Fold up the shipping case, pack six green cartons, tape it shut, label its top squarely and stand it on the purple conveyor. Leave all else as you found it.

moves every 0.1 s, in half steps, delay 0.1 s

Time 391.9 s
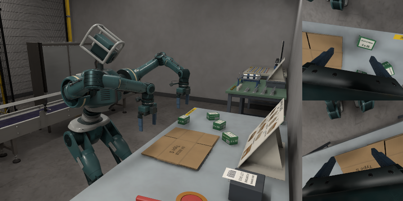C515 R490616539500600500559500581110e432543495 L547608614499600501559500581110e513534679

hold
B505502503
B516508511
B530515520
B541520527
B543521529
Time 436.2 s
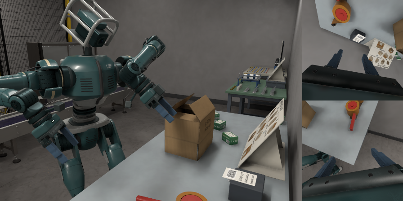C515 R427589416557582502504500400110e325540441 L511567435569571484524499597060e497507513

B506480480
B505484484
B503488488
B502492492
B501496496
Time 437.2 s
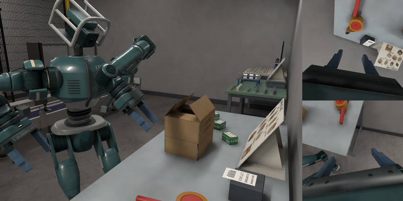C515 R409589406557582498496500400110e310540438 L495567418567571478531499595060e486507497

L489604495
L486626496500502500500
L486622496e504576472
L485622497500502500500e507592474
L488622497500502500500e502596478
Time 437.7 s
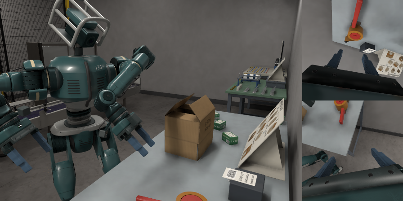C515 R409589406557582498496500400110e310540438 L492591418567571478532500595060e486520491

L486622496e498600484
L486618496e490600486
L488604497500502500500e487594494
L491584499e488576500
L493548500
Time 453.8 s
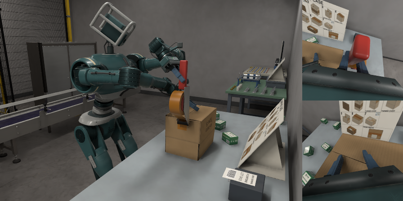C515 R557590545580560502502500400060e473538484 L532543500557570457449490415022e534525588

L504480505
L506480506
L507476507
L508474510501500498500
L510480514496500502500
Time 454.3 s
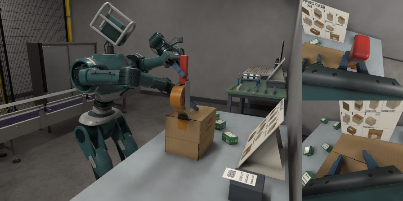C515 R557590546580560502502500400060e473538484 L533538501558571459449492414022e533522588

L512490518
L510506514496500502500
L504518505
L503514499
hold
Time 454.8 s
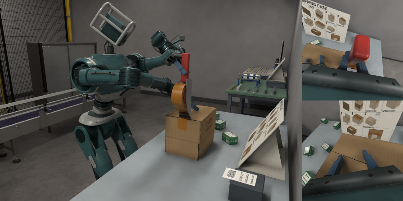C515 R557590546580560502502500400060e473538484 L535538505557570457449490415022e536523591

L503506499
hold
hold
hold
R497518501498500506478 L504508500
R486502507 L511508512499500502500
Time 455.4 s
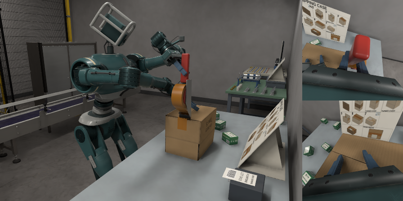C515 R556590546580560502502500400057e473538484 L535538505557570457449489415022e536523592

R471486515 L520508525496500502500
R459482523 L523508531496500502500
R450490530 L520508532498500503500
R454514527e506502509 L520510532498500503500
R464530522 L520510532498500503500
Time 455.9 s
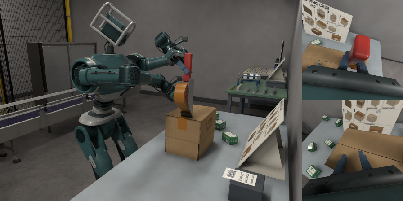C515 R546587551579561502502500400038e472536484 L539538511556569454449485415022e540524598

R480524513 L520510532498498503500
L521510530498498503500
L523510531498500503500
L524510532498500503500
L523510531499500502500
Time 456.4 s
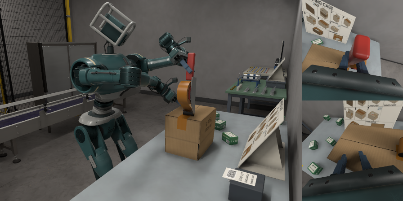C515 R543590554580560502502500400038e473537485 L544538520554569451450479416022e544528608

L523510531499500502500
L523510531499500502500
R501516498500500504500 L522510533498500503500
L525510535498500503500
L527510539498500503500
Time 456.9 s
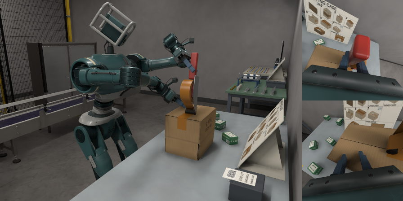C515 R543590554580560502502500400038e473537485 L549538528552568448450474417022e547531618

L528512542496500502500
L528512542496500502500
L528512542498500503500
L528512542498500503500
L528512542498500503500
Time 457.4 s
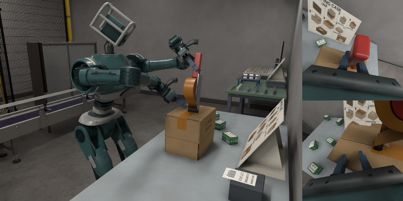C515 R543590554580560502502500400038e473537485 L555538539549566443451467419022e548536632

L528512542498498503500
L528512542498498503500
L528512542498500503500
L528512542498500503500
L528514542496500502500
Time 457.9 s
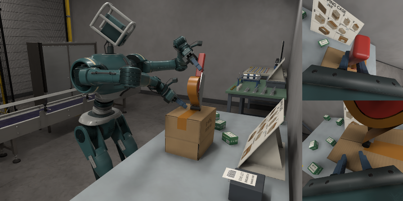C515 R543590554580560502502500400038e473537485 L561539550547564439453460421022e546540646

L526514541496500502500
L526516541495500504500
L529518540495500504500
L529520540495500504500
L528520542497500505500
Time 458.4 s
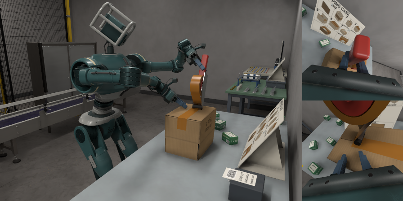C515 R543590554580560502502500400038e473537484 L568541560543560433455450426022e541545660

L528522542497500505500
L528522542495498504500
L528522542496498502500
L526522541498500503500
L525520538498500503500
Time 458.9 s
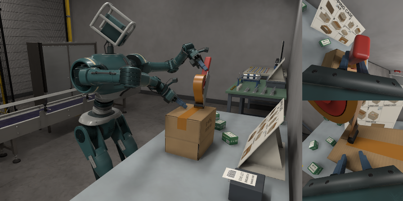C515 R543590554580560502502500400038e473537485 L574543571539555426459439432022e532548675

L517518525
L510512511
hold
hold
L512516518503500499500
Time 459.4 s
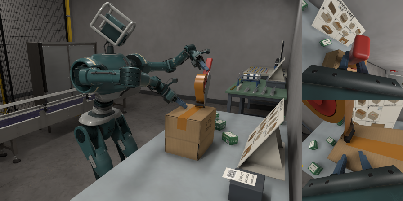C515 R543590554580560502502500400038e473537485 L576544574538554425460436434022e530548678

L523520534498500503500
L528520542498500503500
L526520541498500503500
L524520537496500502500
L522520536496500502500
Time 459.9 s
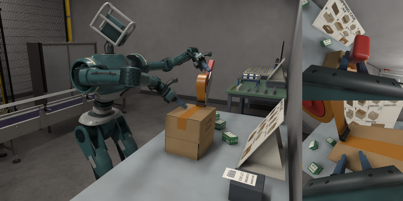C515 R543590554580560502502500400038e473537485 L582547584535549420464429440022e523546685

L520522532499500502500
L520522532499500502500
L520522532499500502500
L522522533499500502500
L522522533499500502500
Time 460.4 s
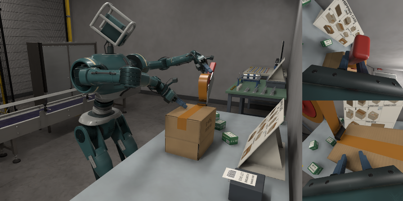C515 R543590554580560502502500400038e473537485 L586550591533544417467423446022e519545689

L521522530498500503500
L520512527491500506500
L518508528488498507500
L514514523487498506500
L509520515487500506500
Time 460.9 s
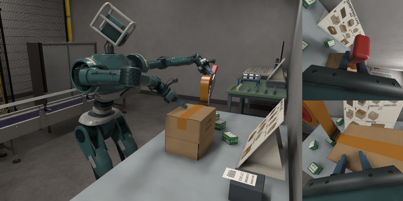C515 R543590554580560502502500400038e473537485 L591555599531541414470419450022e515543691

L508522510488500507500
L508522510487500508500
L506522509486500507500
L506522506488500507500
L495512490492500505500
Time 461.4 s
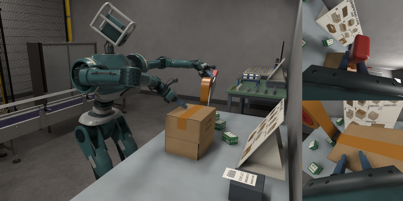C515 R543590554580560502502500400038e473537485 L593562602529534411475412459022e515543692

L482504472
L486514477
L495532490
L498542492
L500538493
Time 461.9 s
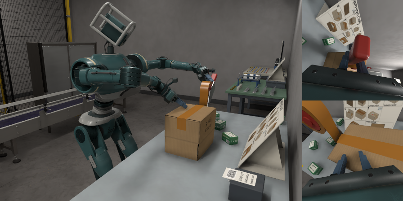C515 R543590554580560502502500400038e473537485 L591567599530534411475413458022e514543692

L497522493
L497504491496500502500
L487486475508500498500
L480472461520502491500
L476464453523502486500
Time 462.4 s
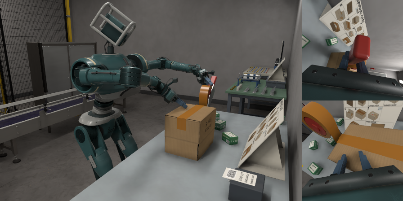C515 R543590554580560502502500400038e473537485 L589569595532542415470419449022e515544691

L476464453524502485500
L476462453524502485500
L478462457524500485500e533510474
L479464458526500486500e540504468
L478464460527500484500e543508459
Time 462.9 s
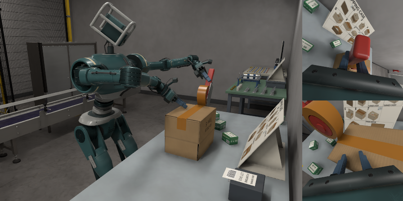C515 R543590554580560502502500400038e473537485 L583561585539557428459440431022e521546687

L478464460525500483500e547510449
L481468464524500485500e546504447
L489478476514500490500e528500468
Le508500491
L502498501
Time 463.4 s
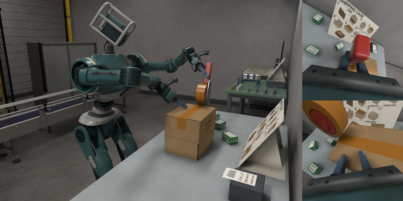C515 R543590554580560502502500400038e473537485 L578554577548565441453463420022e532548675

L502498501499500502500
hold
hold
R480470494506502506540 L518460531
R462428485515506507540 L534420558497500501500
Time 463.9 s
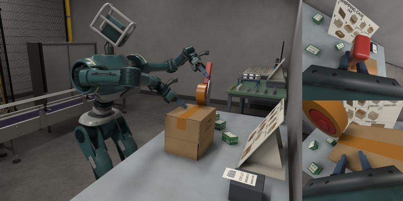C515 R542589554579561502502501400038e473538484 L579553578547566441453463420022e532548675

R470412469533512505540e449470446 L529390555494500501500
R482432455551518507540e436498433 L516388541492498505500
R490458439558520509500e425520428 L504416557486492517500
R491476430559522512500e420536432 L495454589480486530500
R487486427559522512500e413538436 L491482613479482539500
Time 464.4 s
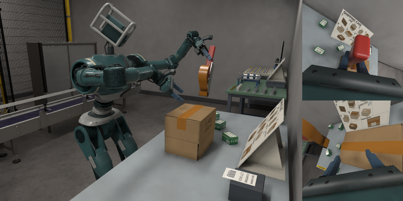C515 R536573542576563516487539409078e459535470 L584529594542567438459453422022e532542675

R485494424558520514500e411532447 L487502616479478544500
R487500418557520518500 L488542592480476549500
R488500419556520520500 L490580567483476551500
R487500420555520521500 L493608543486476551500
R486502419556520524500 L493618526488476547500
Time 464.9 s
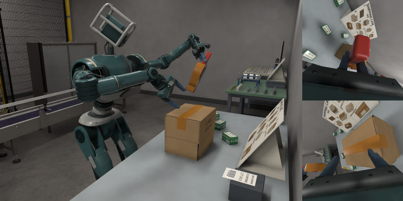C515 R532571521572560535462576447090e435544457 L582539619525571434501431427022e518542689

R485504424556520524500 L492622519491478547500
R487512432555518526500 L492620519493478548500
R490532449553518529500 L494620520495478549500
R492552464551516531500 L492618519495478549500
R494570480551516535500 L492618519496478547500
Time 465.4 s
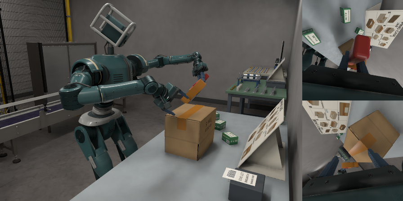C515 R529576503565555552437578497090e421551454 L580573624507574433547438437022e510541695

R494580487548516540500 L492618519497478546500
R494584491547514542500 L492620519500476548500
R494584491545512541500 L492618519502478549500
R495584490545512541500 L492618519503478547500
R497582491544514543500 L494616517504478545500
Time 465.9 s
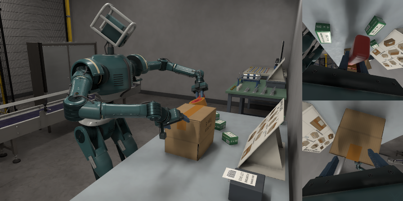C515 R527600499552548570415537538090e423565456 L578609630487574434583472452022e517548690

R495582490544514543500 L492614516504480545500e539546461
R495576490542512539500 L493606515503482540500
R496546495527508525500 L496584509503488525500
R498514499 L497566505501494513500
L499544502
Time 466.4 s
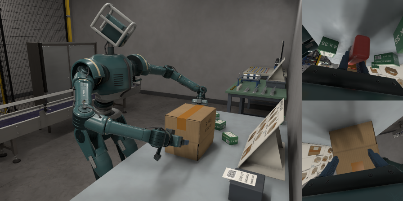C515 R526615497547540579414499551090e428573460 L577634633475571434593500464022e525559681

L500532500
L500516500
L499510502
hold
hold
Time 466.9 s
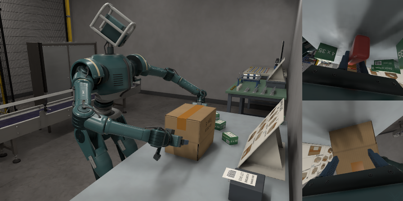C515 R526615497547540578414500551090e428573460 L577639633474569433594501465022e527563678

hold
hold
R503500502
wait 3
L500512500504500498536
hold
